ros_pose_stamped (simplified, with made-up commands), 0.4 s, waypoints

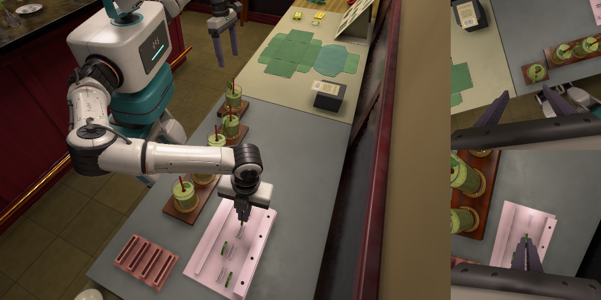R 527 -414 86, 1 0 -100, 100 -9 1, 5. L 354 186 223, 16 -6 -98, -35 -94 0, 92. Camera 563 -727 760, -16 62 -77, 97 22 -3
right_pose: {position: {x: 0.5266, y: -0.4141, z: 0.0865}, orientation: {x: 0.738, y: 0.675, z: 0.001, w: 0.003}}
right_gripper: {position: 0.0052}
left_pose: {position: {x: 0.3538, y: 0.1863, z: 0.2234}, orientation: {x: 0.981, y: -0.176, z: 0.086, w: 0.017}}
left_gripper: {position: 0.0915}

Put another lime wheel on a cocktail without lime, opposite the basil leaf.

right_pose: {position: {x: 0.4534, y: -0.2998, z: 0.1436}, orientation: {x: 0.760, y: 0.650, z: -0.001, w: -0.001}}
right_gripper: {position: 0.0070}
left_pose: {position: {x: 0.3538, y: 0.1864, z: 0.2231}, orientation: {x: 0.981, y: -0.176, z: 0.086, w: 0.017}}
